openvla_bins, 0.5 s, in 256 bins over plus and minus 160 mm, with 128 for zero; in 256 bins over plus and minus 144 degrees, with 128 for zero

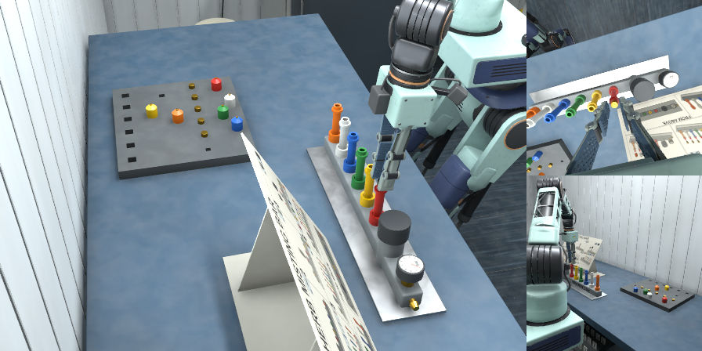R 205 -4 1101, -10 79 60, 20 61 -77, 24. Base. Camera 834, -1 -78 -62

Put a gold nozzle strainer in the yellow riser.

80 94 157 128 128 128 52 128 128 128
